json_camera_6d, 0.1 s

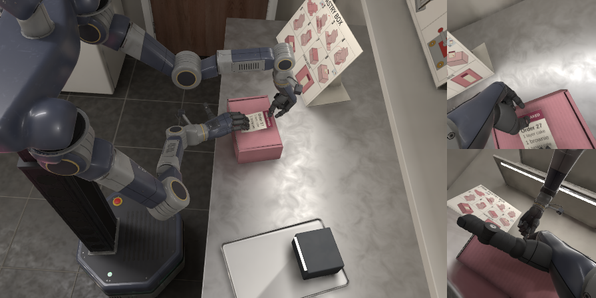R 50 -83 1339, 66 14 74, 66 -57 -48, 55, tips 123 11 37, 20 80 124, 4 82 125, -12 81 121, -27 83 109. L 180 -123 1310, -48 68 56, -79 -6 -60, 9, tips 15 -30 125, 15 -63 126, 7 -44 74, -10 -40 66, -21 -39 59. Base. Camera 1130, 2 -55 -83
{"right": {"position": [0.050, -0.083, 1.339], "rotation": [-0.356, -0.807, 0.471, 0.662, -0.573, -0.483], "gripper": 0.055, "thumb": [0.123, 0.011, 0.037], "index": [0.020, 0.080, 0.124], "middle": [0.004, 0.082, 0.125], "ring": [-0.012, 0.081, 0.121], "little": [-0.027, 0.083, 0.109]}, "left": {"position": [0.180, -0.123, 1.310], "rotation": [0.374, 0.735, -0.565, -0.794, -0.061, -0.605], "gripper": 0.009, "thumb": [0.015, -0.030, 0.125], "index": [0.015, -0.063, 0.126], "middle": [0.007, -0.044, 0.074], "ring": [-0.010, -0.040, 0.066], "little": [-0.021, -0.039, 0.059]}, "base": [0.000, 0.000, 0.000]}

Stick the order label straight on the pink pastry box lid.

{"right": {"position": [0.050, -0.078, 1.344], "rotation": [-0.351, -0.812, 0.466, 0.680, -0.563, -0.470], "gripper": 0.040, "thumb": [0.123, 0.011, 0.038], "index": [0.025, 0.078, 0.126], "middle": [0.003, 0.068, 0.123], "ring": [-0.013, 0.081, 0.122], "little": [-0.027, 0.083, 0.109]}, "left": {"position": [0.207, -0.125, 1.317], "rotation": [0.355, 0.743, -0.568, -0.837, -0.018, -0.547], "gripper": 0.009, "thumb": [0.015, -0.030, 0.125], "index": [0.015, -0.063, 0.126], "middle": [0.006, -0.044, 0.074], "ring": [-0.010, -0.040, 0.066], "little": [-0.021, -0.039, 0.059]}, "base": [0.000, 0.000, 0.000]}
